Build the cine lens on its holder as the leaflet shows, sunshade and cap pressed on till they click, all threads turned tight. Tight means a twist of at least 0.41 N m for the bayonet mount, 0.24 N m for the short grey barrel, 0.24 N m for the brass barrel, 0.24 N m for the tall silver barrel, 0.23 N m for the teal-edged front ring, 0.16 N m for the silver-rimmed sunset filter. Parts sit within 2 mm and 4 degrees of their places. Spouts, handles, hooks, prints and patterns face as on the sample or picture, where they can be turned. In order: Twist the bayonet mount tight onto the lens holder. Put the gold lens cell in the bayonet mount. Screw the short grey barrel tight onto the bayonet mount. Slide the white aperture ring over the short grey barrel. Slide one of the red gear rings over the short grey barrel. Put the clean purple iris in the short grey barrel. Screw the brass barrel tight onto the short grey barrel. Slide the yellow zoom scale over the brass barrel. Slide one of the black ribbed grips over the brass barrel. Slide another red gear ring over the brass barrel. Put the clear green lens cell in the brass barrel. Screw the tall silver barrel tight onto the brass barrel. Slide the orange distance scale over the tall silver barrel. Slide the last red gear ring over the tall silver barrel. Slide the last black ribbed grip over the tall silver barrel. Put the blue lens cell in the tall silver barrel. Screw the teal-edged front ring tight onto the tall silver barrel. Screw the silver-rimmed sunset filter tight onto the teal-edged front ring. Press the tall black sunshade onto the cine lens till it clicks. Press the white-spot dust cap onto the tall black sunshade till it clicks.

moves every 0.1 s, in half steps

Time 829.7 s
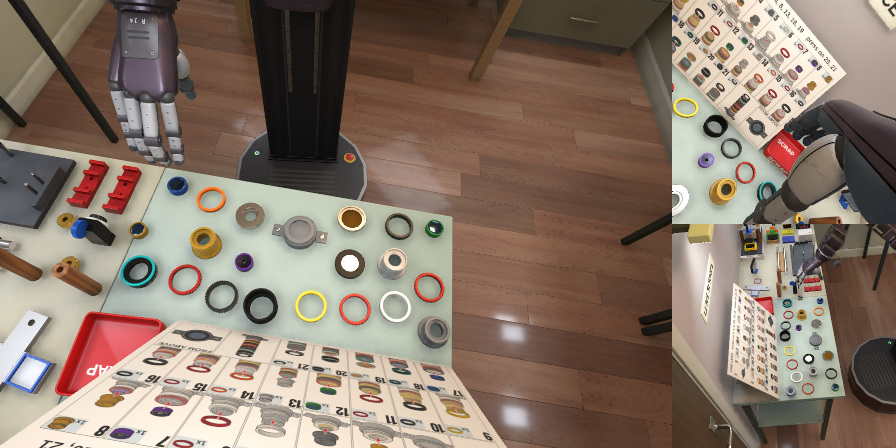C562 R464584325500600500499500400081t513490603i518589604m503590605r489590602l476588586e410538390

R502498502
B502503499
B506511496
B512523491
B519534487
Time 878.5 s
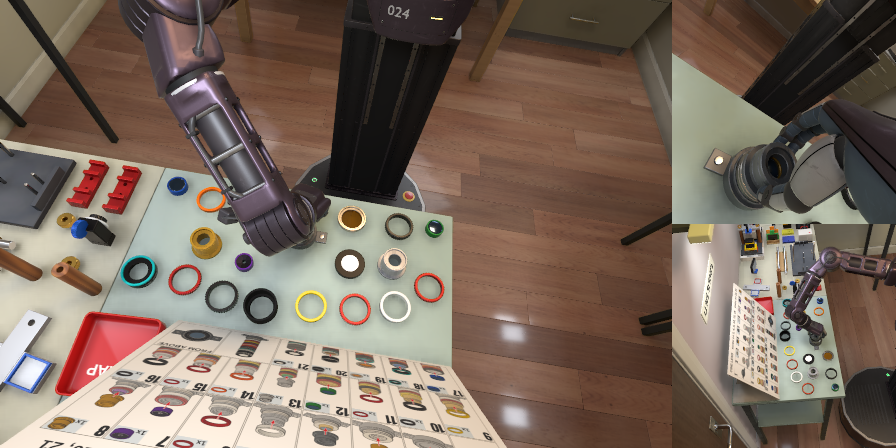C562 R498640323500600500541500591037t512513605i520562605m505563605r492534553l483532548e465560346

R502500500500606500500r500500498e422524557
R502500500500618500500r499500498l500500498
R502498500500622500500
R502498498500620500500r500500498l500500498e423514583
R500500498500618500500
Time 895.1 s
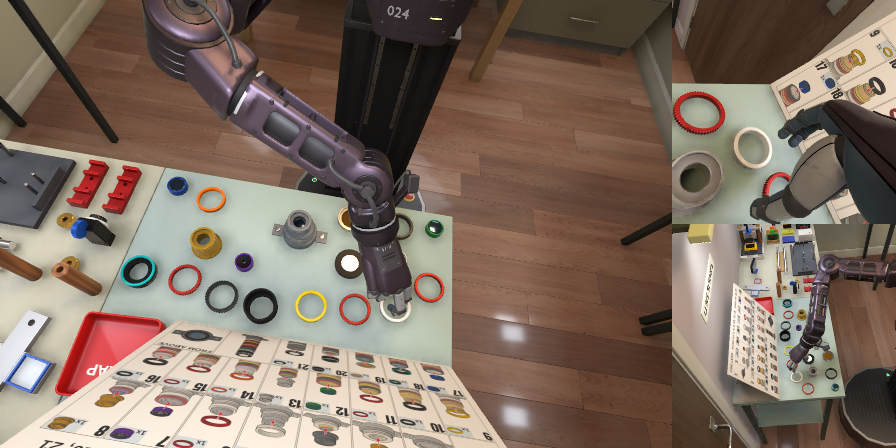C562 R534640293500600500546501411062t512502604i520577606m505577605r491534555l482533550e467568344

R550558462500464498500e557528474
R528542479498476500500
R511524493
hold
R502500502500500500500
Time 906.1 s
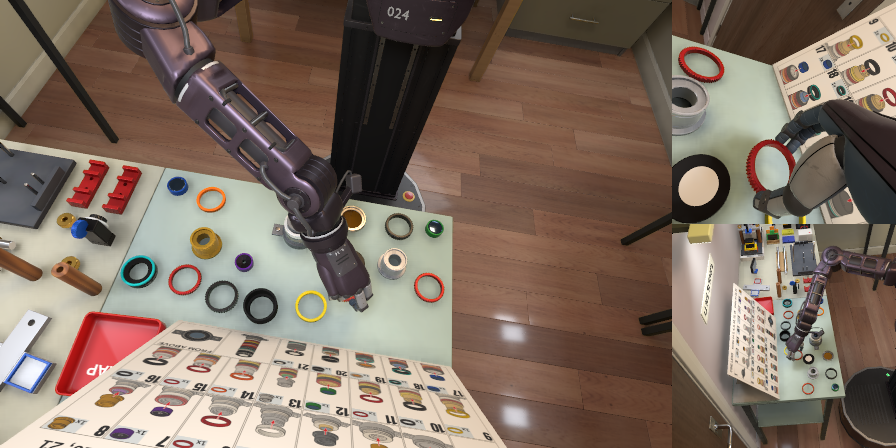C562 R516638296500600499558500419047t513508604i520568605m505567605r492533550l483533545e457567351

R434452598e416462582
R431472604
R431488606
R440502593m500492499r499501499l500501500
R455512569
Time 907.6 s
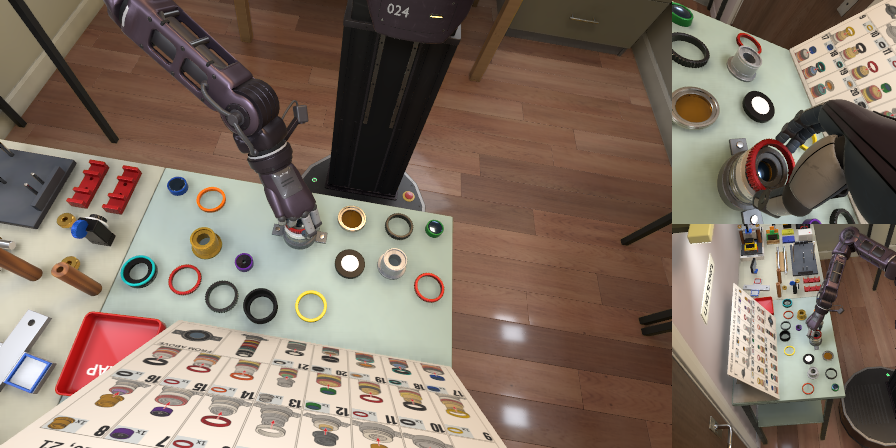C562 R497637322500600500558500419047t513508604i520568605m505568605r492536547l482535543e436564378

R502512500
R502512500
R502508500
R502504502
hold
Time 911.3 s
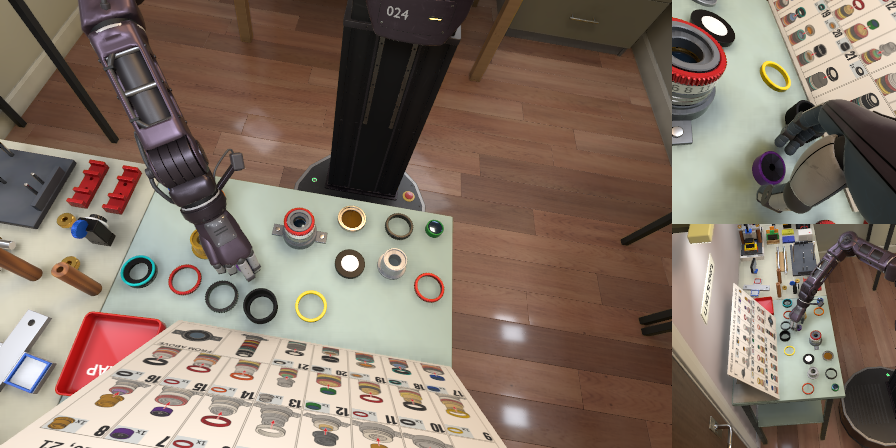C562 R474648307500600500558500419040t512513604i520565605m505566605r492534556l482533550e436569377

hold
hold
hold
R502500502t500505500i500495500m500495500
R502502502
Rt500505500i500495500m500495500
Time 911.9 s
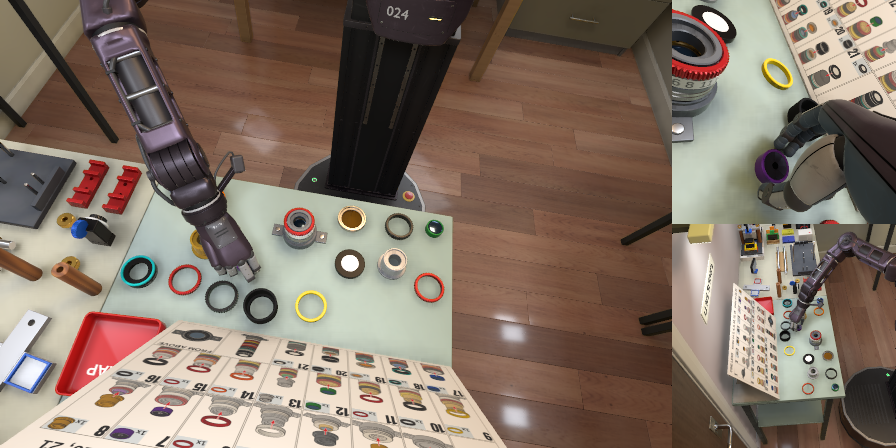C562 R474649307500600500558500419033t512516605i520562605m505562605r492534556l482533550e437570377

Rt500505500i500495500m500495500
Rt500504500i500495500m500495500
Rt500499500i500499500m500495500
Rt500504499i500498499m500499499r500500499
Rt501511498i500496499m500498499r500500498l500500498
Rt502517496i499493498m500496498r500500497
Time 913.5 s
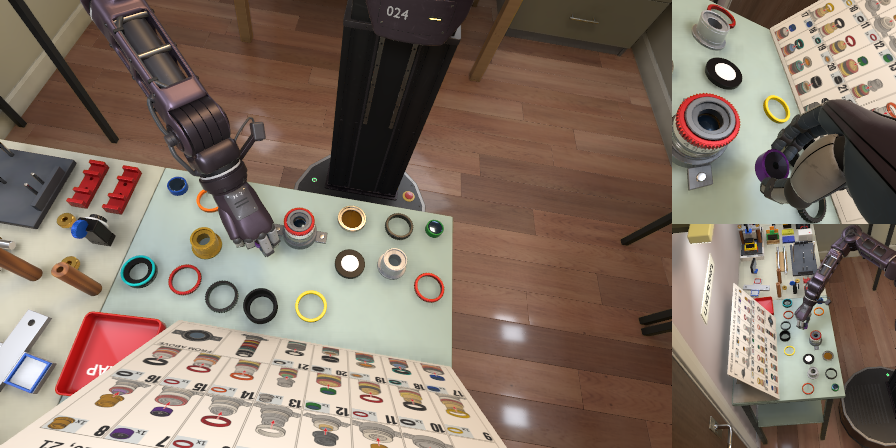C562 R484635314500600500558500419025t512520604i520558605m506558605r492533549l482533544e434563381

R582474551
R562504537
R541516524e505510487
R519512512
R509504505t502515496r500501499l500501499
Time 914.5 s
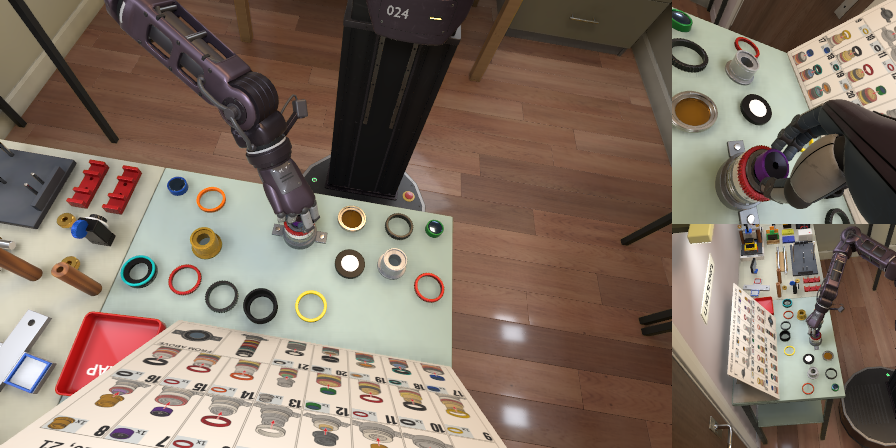C562 R497634323500600500558500419025t513520604i520558605m506557605r492535547l482535543e435565380

R502510500
R502508502
R502508502
hold
R502502500
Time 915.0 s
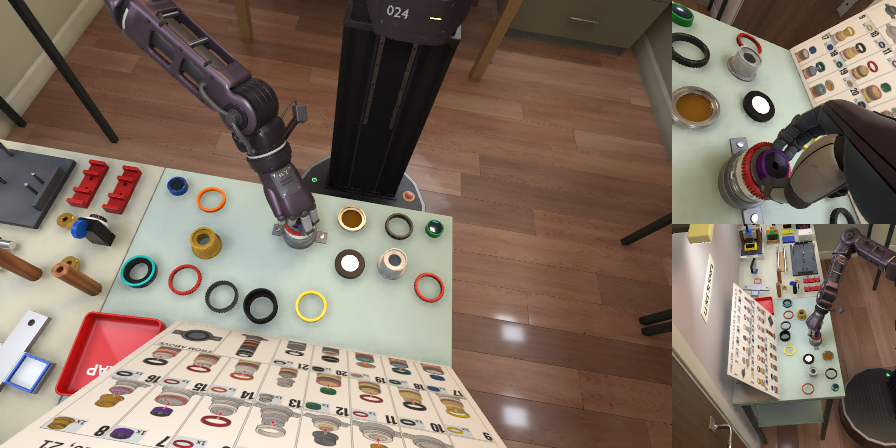C562 R497636323500600500558500419025t513520604i520558605m506557605r492535547l482535543e435566379

hold
hold
Rt501508498i499496499m500496498
R502496502t499500500i500499500m500499500
R502494502t500498500i500502500m500502500
R502492500t500496500i500504500m500504500
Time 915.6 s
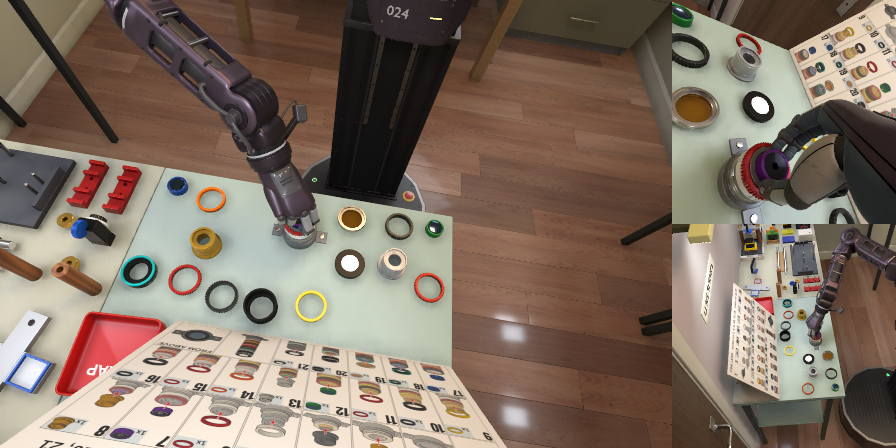C562 R497636322500600500558500419028t513518605i521559605m506558606r492535547l482535543e435566379

R502486500t500490500i500511500m500512500r500500501l500500501
R500478500t500489500i500512500m500513500r500499505l501497503
R486476500t500492500m500509500r500499504l500499503
R467480496t500497500i499503500l501498503
R434488489r500500502l500500504
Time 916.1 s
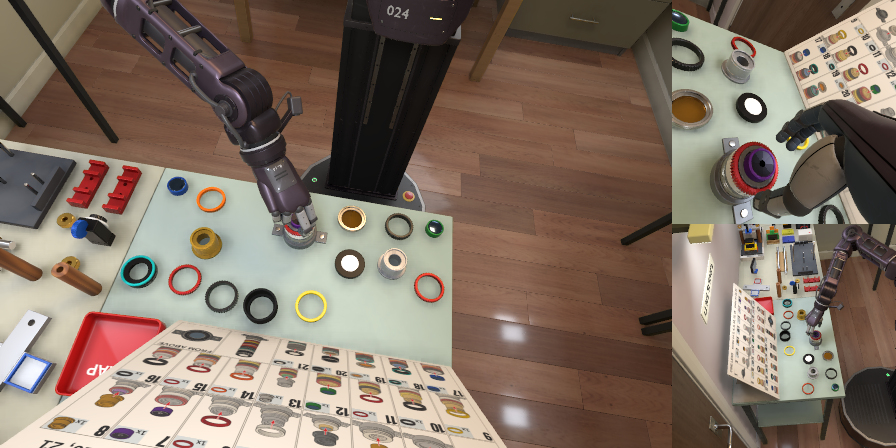C562 R494632322500600500558500419051t513507605i520571605m506571605r492534551l482533546e434563382

R408496486
R385500482l500500503
R379504481r500500502e488496541
R383518481
R394536483
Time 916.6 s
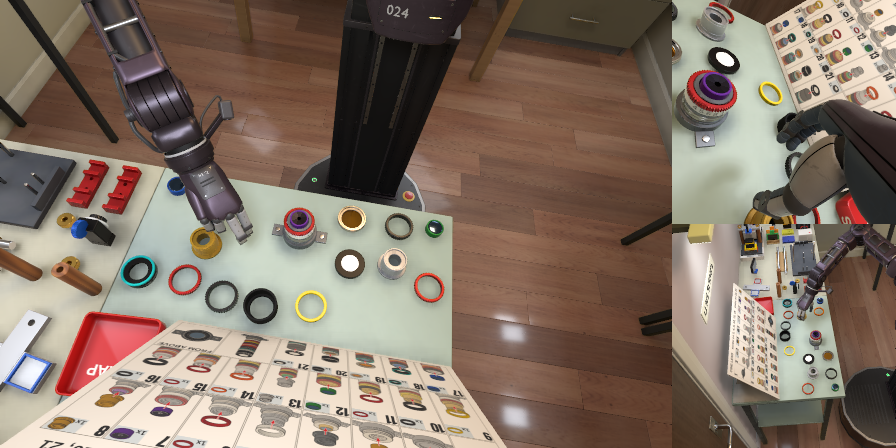C562 R468632318500600500558500419051t513507605i520571606m506572605r492534554l482533550e431562392

R422546488r499500502
R451542493
R477526496r500500501
R494512499
hold
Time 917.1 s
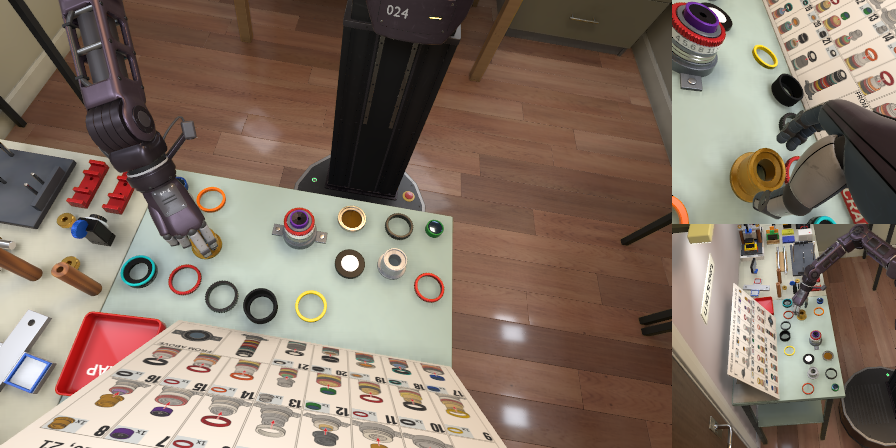C562 R456641316500600500558500419051t513507605i520571606m506572605r492534555l482533550e431567391

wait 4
R504498500
hold
hold
hold
R502510502
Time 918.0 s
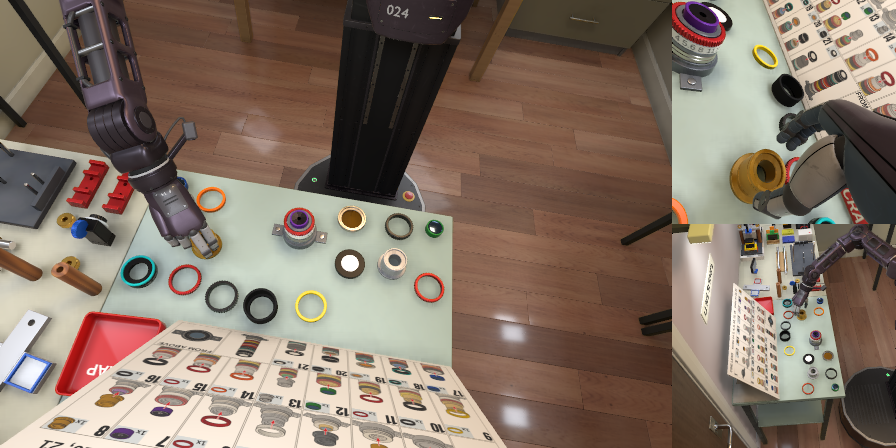C562 R456641316500600500558500419051t513507605i520571606m506572605r492534555l482533550e431567391

R502520502
R502524502
R502518500
R502510500
hold
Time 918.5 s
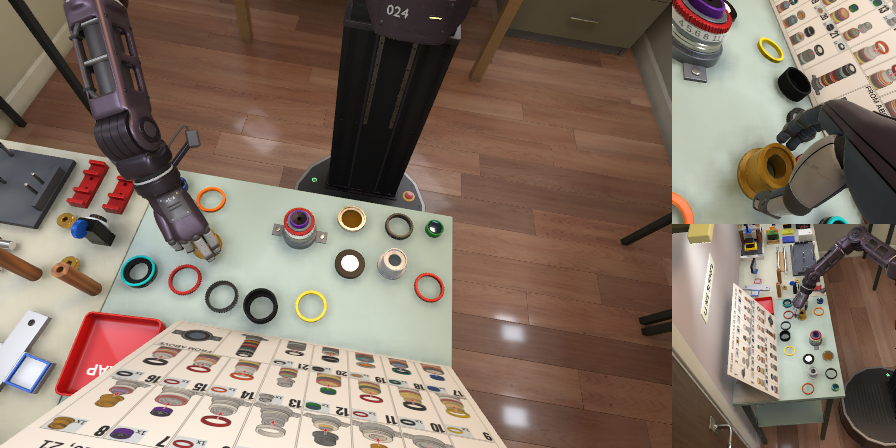C562 R456645316500600500558500419051t513507605i520571606m506572605r492534555l482533550e431568390

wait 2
R502500502t500505500i500495500m500495500
hold
Rm500495500
R502500500t500504500i500495500m500495500
Rt500504500i500495500m500495500
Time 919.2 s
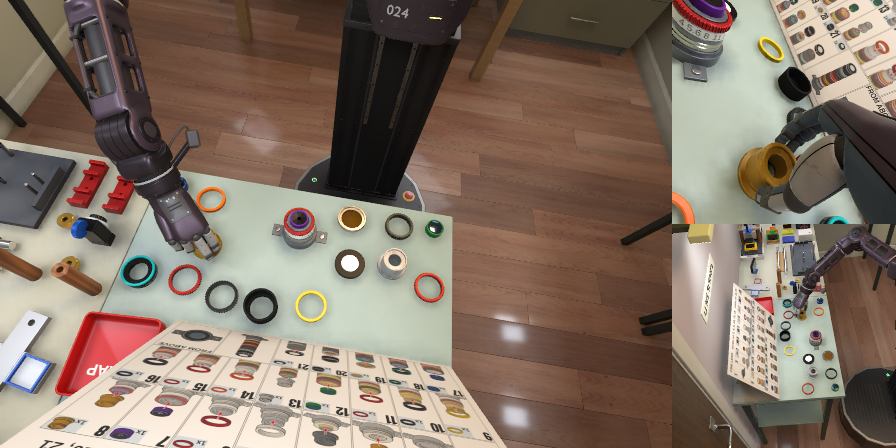C562 R456645316500600500558500419041t513512605i520565606m506566606r492534555l482533550e431569390

Rt500504500i500495500m500494500
Rt500501500i500499500m500499500
Rt501508499i500497499m500497499r500500499
Rt501516497i500493498m499494497r500500497l500500498
Rt501520496i499491498m499492497l501500498
hold
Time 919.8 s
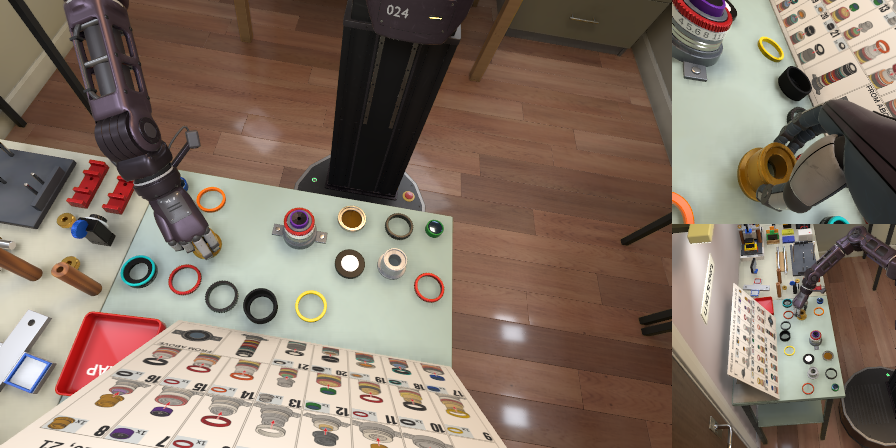C562 R456646316500600500558500419036t513514604i520563605m505563605r492534553l482533548e431569390

R502494502t501519496i499490498m500491498r500500498l501501498
R502486502r500500498
R506476501500490500500r500500498l500500498
R514468502500472500500
R527458505500452500500r500500498l500500498
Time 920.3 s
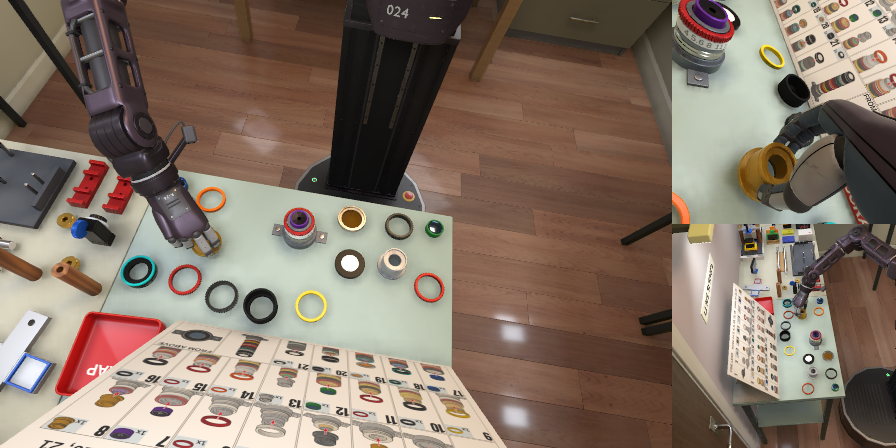C562 R457642316500600500564500423036t513514604i520563605m505563605r492534550l482533546e431568390

R541452508500434500500e506492479
R553448508500422500500e510486467
R559450510500416500500r499501498l500501498
R564454511500414500500
R564460511500416500500
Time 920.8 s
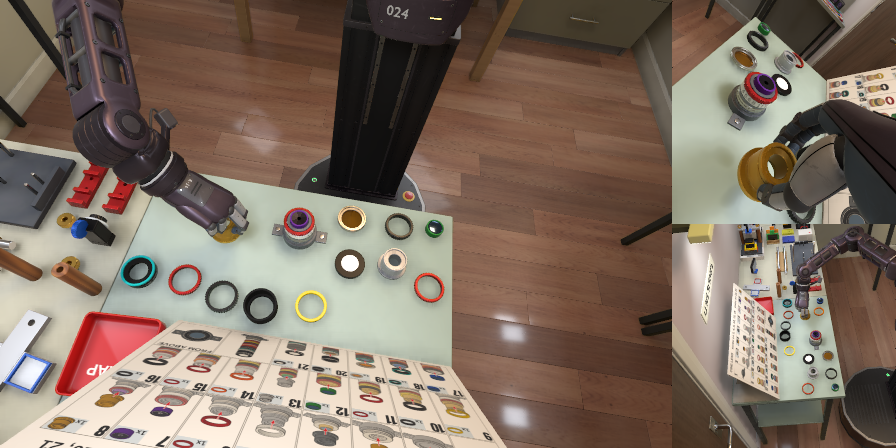C562 R467632318500600500595500468036t513514604i520563605m505563605r492535548l482534544e434566382

R566468511502416500500
R564478511502416500500e535492434
R564486511500416500500r500501499l500501500e540484427
R561492509500418500500
R562498511500416500500
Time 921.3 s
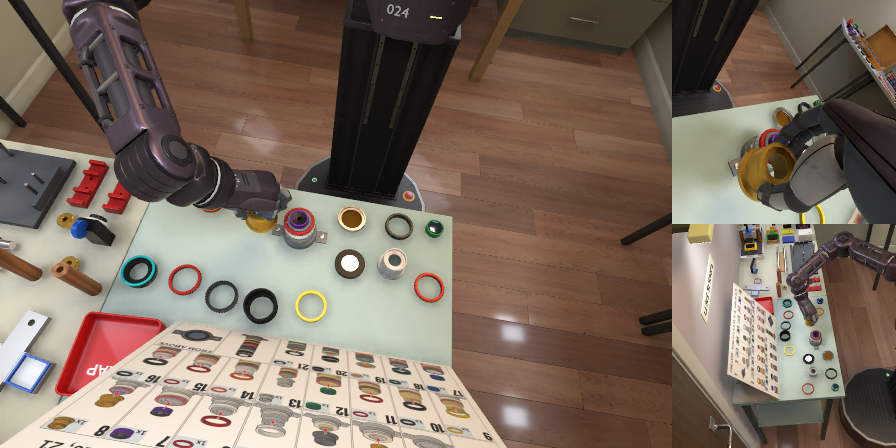C562 R484626320500600500590500544036t513514604i520563605m505563605r491536547l482535543e443564366

R560500512500416500500
R555498510500418500500e582424423
R551498509500420502500e595412427
R541502508500428502500e588434442
R525508507500444500500e566464461
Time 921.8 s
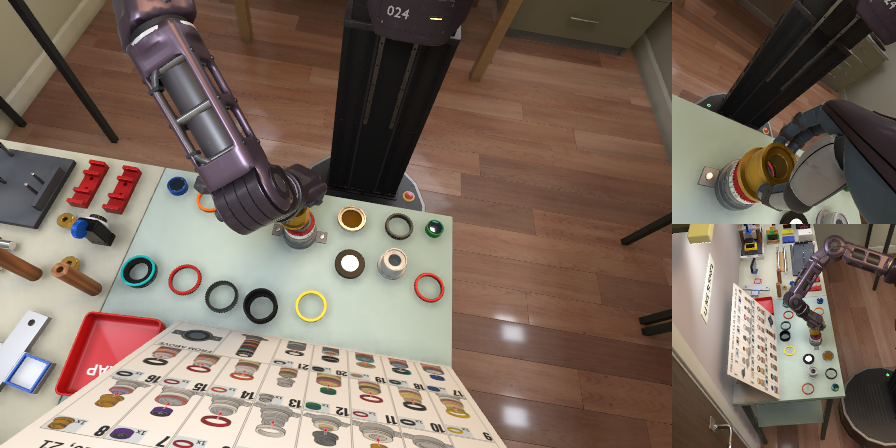C562 R496626322500600500542500591036t513514604i520563605m505563605r491536547l482535543e462550349

R511510505500464500500e542482477
R502506502500482500500
hold
hold
R504498502
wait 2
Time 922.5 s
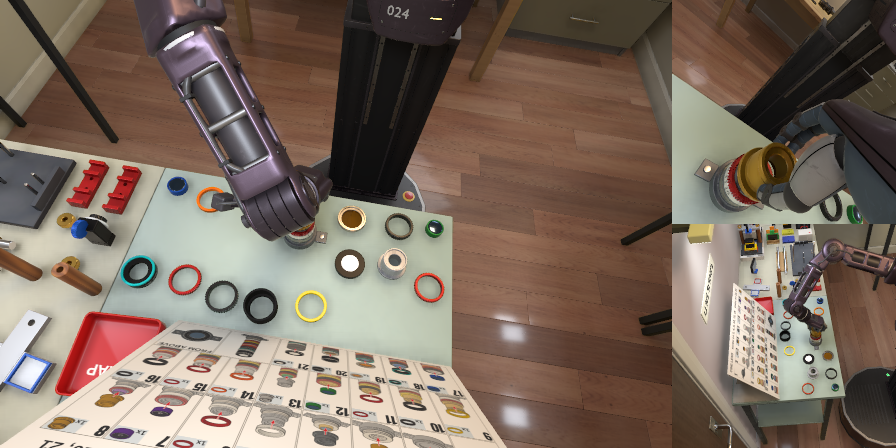C562 R498628323500600500527500596036t513514604i520563605m505563605r491536547l482535543e467548346

R504502504
R504506504
R504510504
R502512502
R502512502
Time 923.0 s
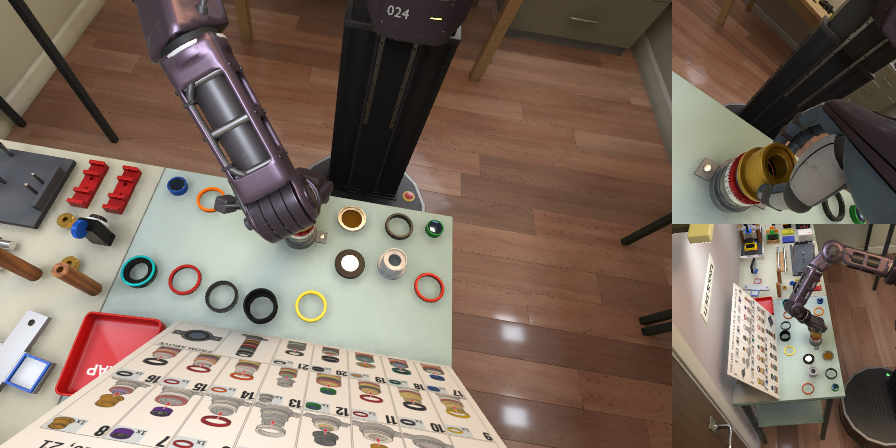C562 R498630323500600500527500596036t513514604i520563605m505563605r491536547l482535543e467549346

R502512502
hold
R502502502
hold
Rt502519496i497490498
hold
R502500502500514500500
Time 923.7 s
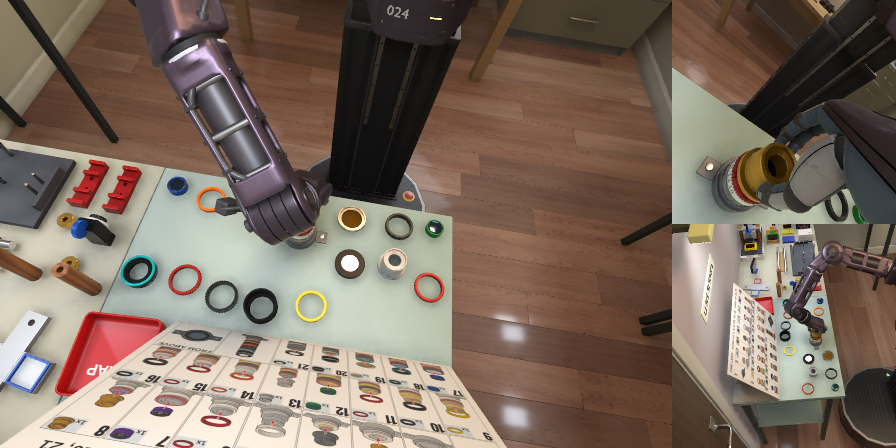C562 R498631323500600500527500596036t513514604i519563605m505562605r491536547l482535543e467550346

R504500502500538500500
R504500502500568500500e441526535
R504502502500594500500e416542555
R502500500500612500500t499519496m501492498e403550573
R502500500500618500500e407546585
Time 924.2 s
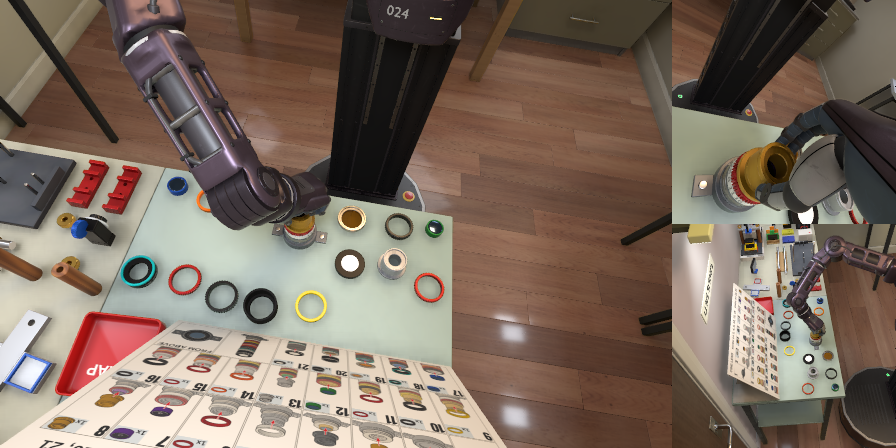C562 R498631323500600500575500566036t514514604i519563605m505562605r491536547l482535543e453556355

R502500500498618500500
R502500500498618500500
R502500500500612500500
R500500498500604498500e466482556
R500502498500596500500
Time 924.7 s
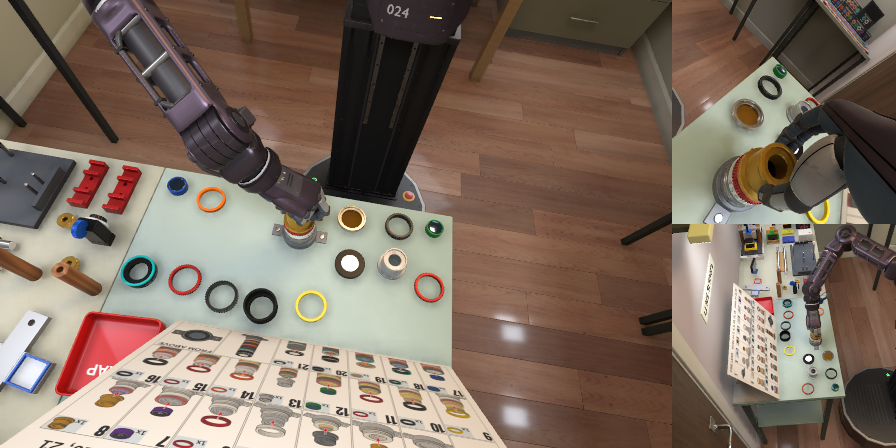C562 R498631323499600500598501478036t512514604i519563605m506563605r491536547l482535543e439557372

R502500498498580500500
R502500500500564500500e504458504
R502500502502554498500e493494513
R502502502502552498500e481538524
R502502502500562500500
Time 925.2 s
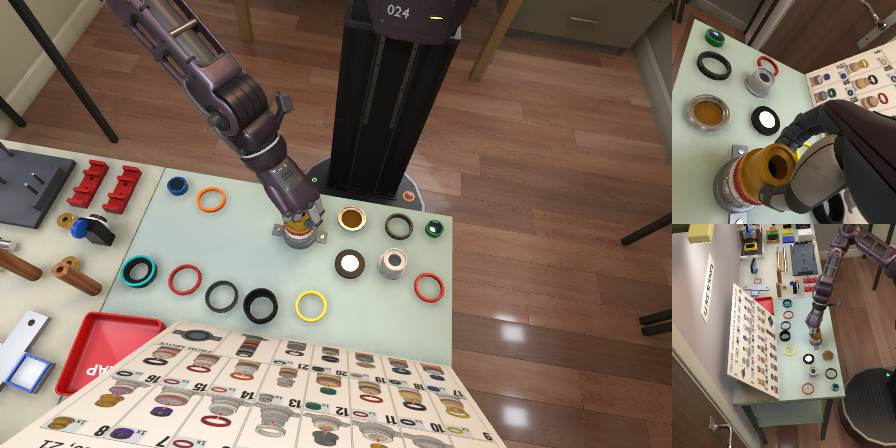C562 R498631323500600501572500430036t510514604i519563605m506563605r491536547l482535543e438553375

R500502500500580502500t504519496
R498500498498598502500
R498500498498610500500
R500500500498616500500e530534444
R502500500500614500500e551504416
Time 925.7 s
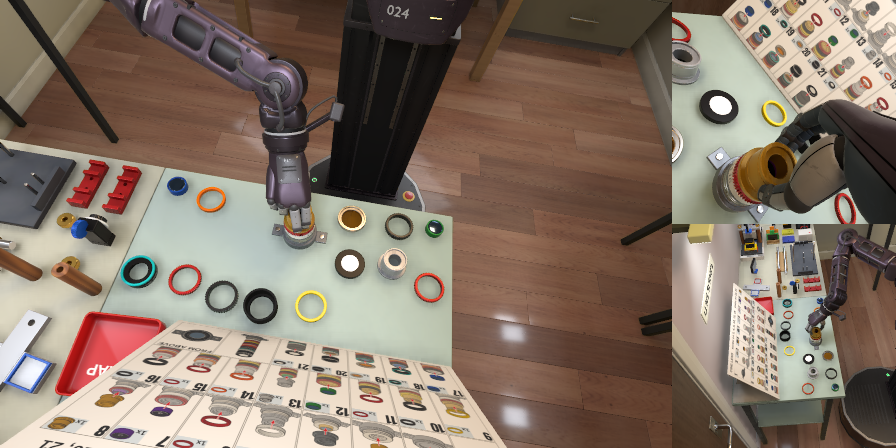C562 R498631323501600500501500400036t512514604i519563605m506563605r491536547l482535543e438565373

R506502501502610500500
R504502502502612502500e631374371
R500500502500616504500t505519496i500490498m499490497e654360383
R496498502500618504500e650392415
R498500504502616502500e627430446
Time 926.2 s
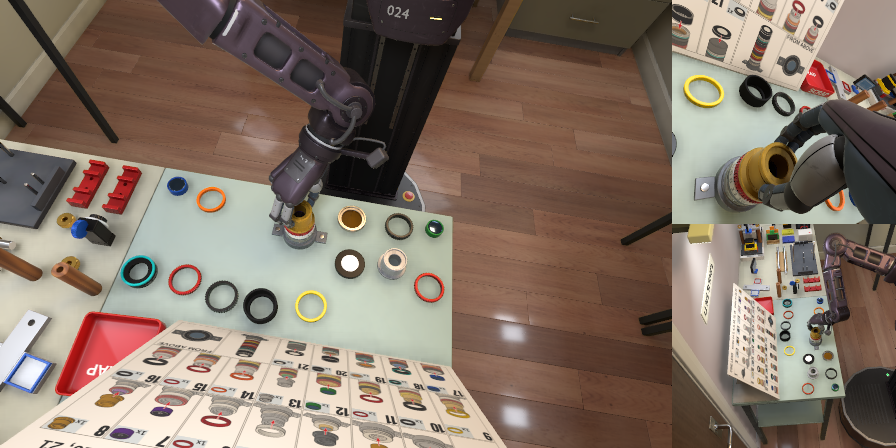C562 R498631323501600500421500439036t512515604i520563605m506563605r491536547l482535543e466544348

R498500502502602502500e611446464
R502498502500582502500e580470477
R502498502500550502500
hold
hold
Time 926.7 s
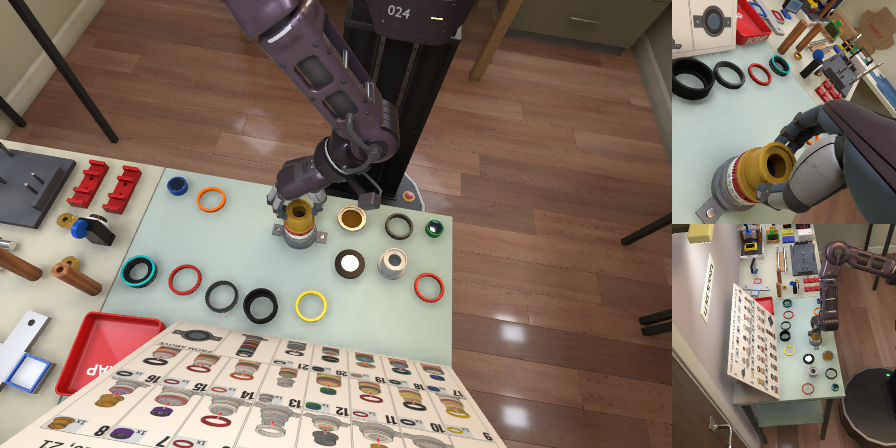C562 R497631323500600500400500492036t514514604i520563605m506562605r491536547l482535543e481537343

hold
R502500500500498500500t500510499i499495500m500496499
R502500500500496500500t499500500i500499500m500499500
Rt500498500i500502500m500502500
R502500502500494500500t500496500i500504500m500504500
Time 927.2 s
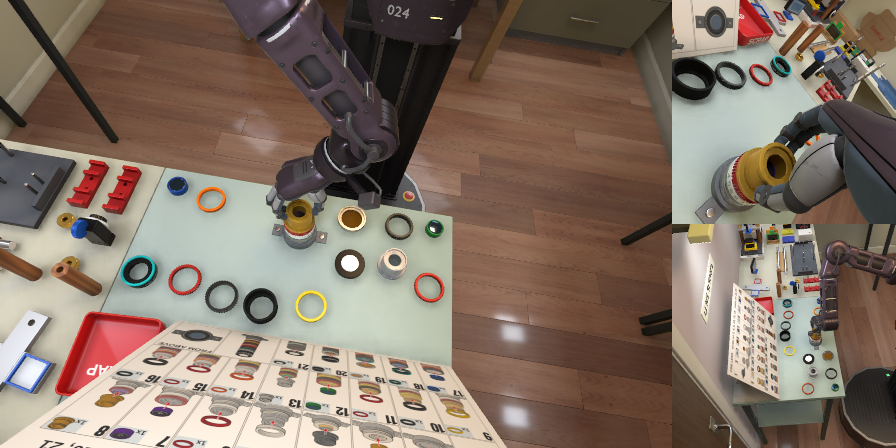C562 R497631323500600500400500490040t514512605i520564605m506564605r491536547l482535543e481537343

R502500502500474500500t500496500i500506500m500507500r500500501l500500501
R502498500500446500500t499496500r500498505l501498504e495484509
R500498500500418500500t499499500m500503500r500499504l500499503
R502498502500398500500r500498504l501498504e452490525
R502500502500388500500r500500504l500500502e414512538
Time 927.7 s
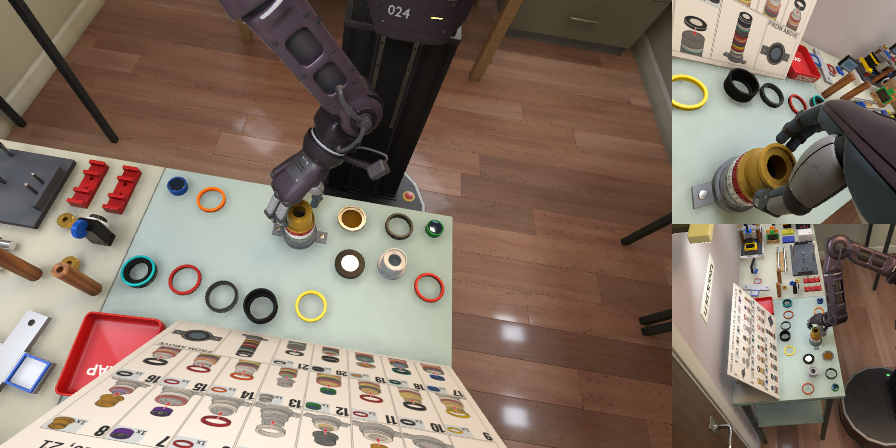C562 R497631323500600501422500437048t513509605i520570605m506570605r492534552l482533547e477535346

R502500502500384500500e385530553
R502500500498384498500l500500501e373540570
R502500500498384498500r500500502l500500501e373542586
R502498500498384500500l500500501e386540595
R502498500498386500500l500500501e411534588
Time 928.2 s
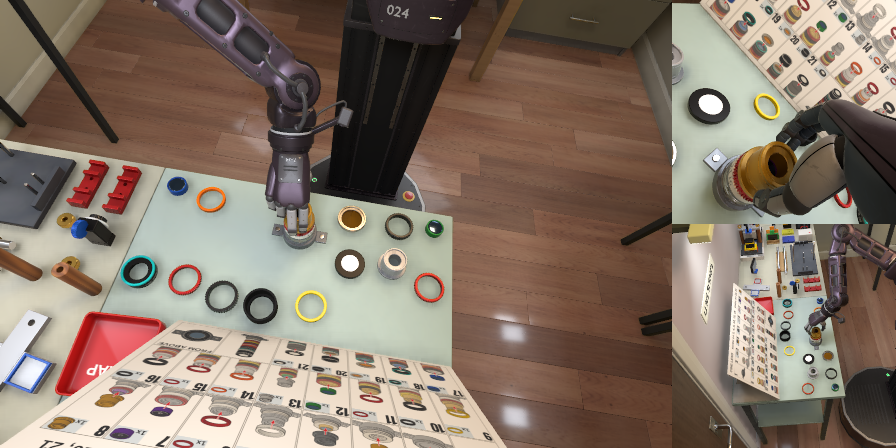C562 R497631323500600501508501400048t513509605i520570605m506570605r492534555l482534549e450543362

R502498500500400500500e439524569
R502498498500416498500e467514544
R504498498500428498500
R502498498500438500500
R502498500500448500500
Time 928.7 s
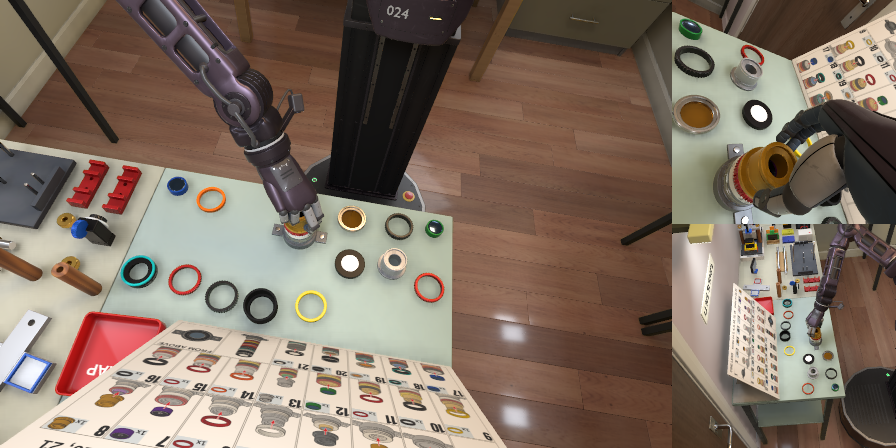C562 R498631323500600501567501425048t513509605i520570605m506570605r492534556l482534549e442545372

R502500500498454500500e498506500
R502500500498456500500e492520503
R504500500498456500500
R504500502500448500500e477570515
R504500504502426500500e481588510
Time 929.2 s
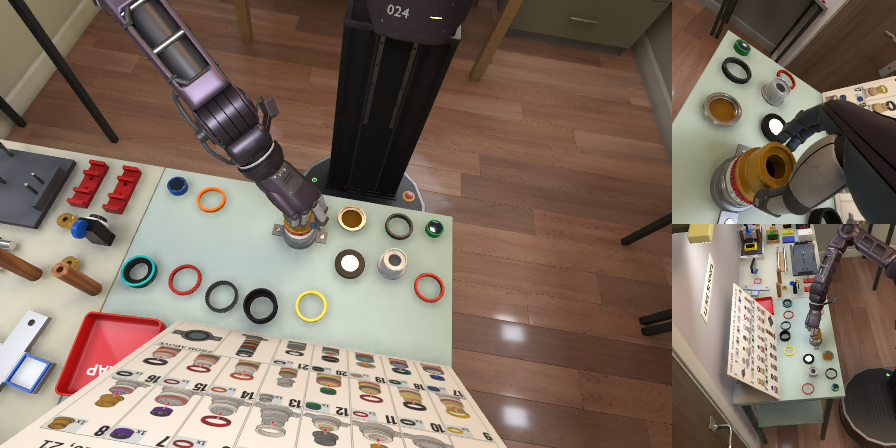C562 R498631322499600500590501456048t513509605i520570605m506570605r492534556l482534549e439552373

R502500504502404500500
R502498502500388498500
R504496502498384498500
R504498504500382500500e551512428
R504500504500382500500e564494421
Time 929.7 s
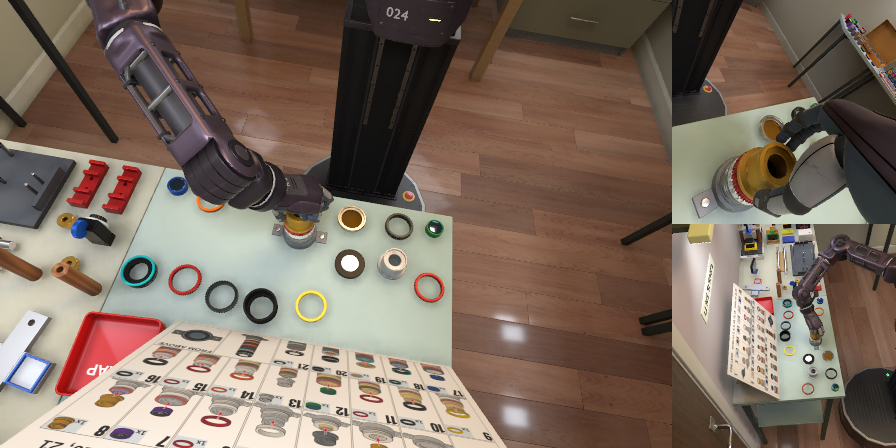C562 R498631323500600500589500545048t513509605i520570605m506570605r492534556l482534549e445565364

R504500502500382500500
R502502502500386500500
R500500502500402502500e587430434
R498496502498424502500e583420447
R498496502498456502500
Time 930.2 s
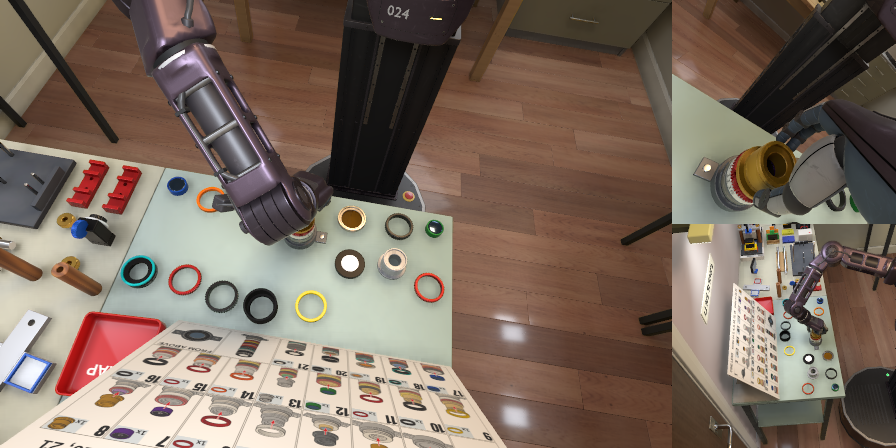C562 R498631323500600500530500595048t513509605i520570605m506570605r492534556l482534549e463554347

hold
hold
hold
Rt500501500i500499500m500499500l501499501
R506498501500502500500t500505500i500495500m500495500
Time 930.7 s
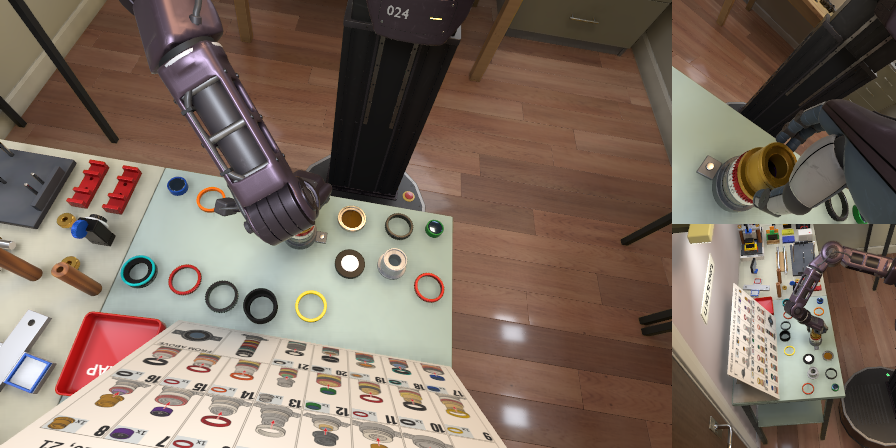C562 R498631323500600500527500596047t513509605i520569605m506569605r492534556l482533550e465553346

hold
R502500502500502500500t499505500i500495500m500495500
Rt499500500i500495500m500495500
Ri500495500m500495500
Rt500501500i500499500m500499500
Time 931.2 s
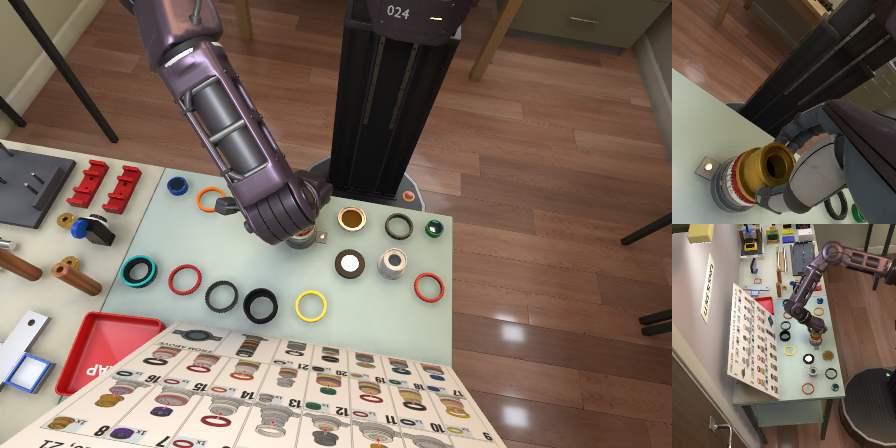C562 R498631323500600500528500596039t512511605i520563605m506562606r492534556l482533550e465553347

Rt501510499i500498500m500498499r500500499l500500499
R502500500500504500500t501517497i499495499m500495498r500500497l500500498e502494500
R502500500500526500500t502520496i499492498m499492497e491494507
R502498502500554500500t502518496i499491498l501500498e464508522
R502498502500584500500t502519496i499489498m500490497r500500498l501501498e434522543
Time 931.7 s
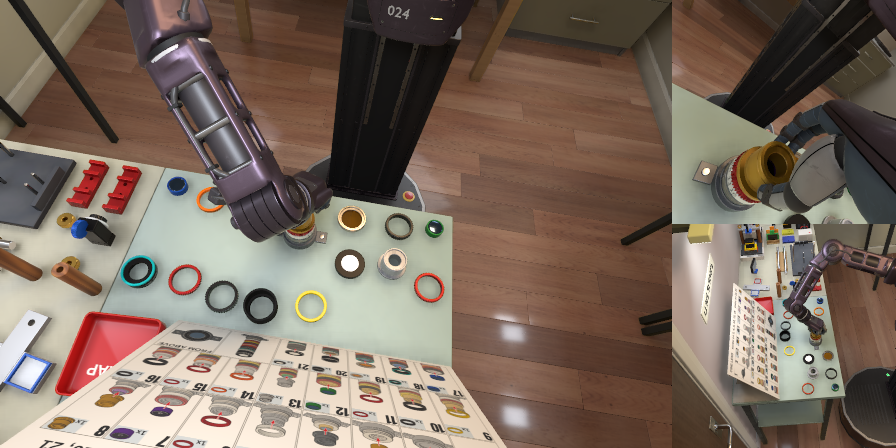C562 R498631323500600500549500587036t512515604i520563605m505562605r492534553l482533548e463553348

R502498502500602500500m500491498r500500498e414538564
R502498502500614500500r500500498l500500498e410542576
R502498500500616500500r500500498l500500498e417534584
R502498500500616500500
R502498500500614500500r500500498l500500498
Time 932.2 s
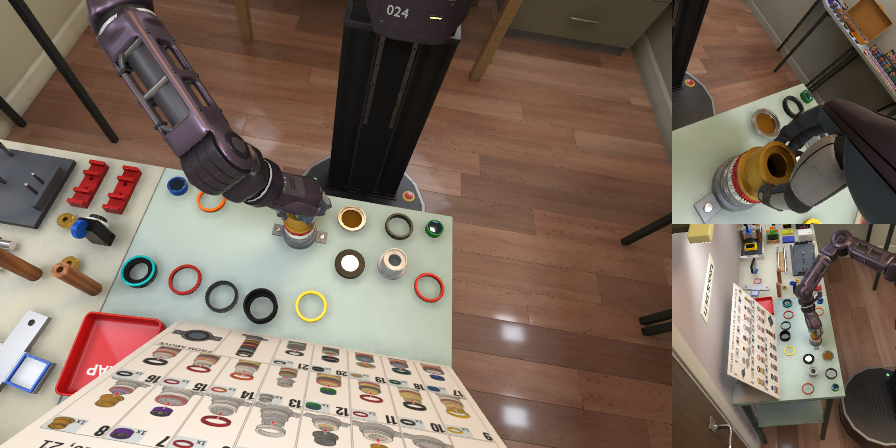C562 R498631322500600500599500511036t512514604i520563605m505562605r492534550l482533545e444560365

R502498500500608500500e460488561
R502500500500600500500
R502500500498586500500r500501499l500501499e496450519
R502498500500568500500
R502498502500556498500e508462501
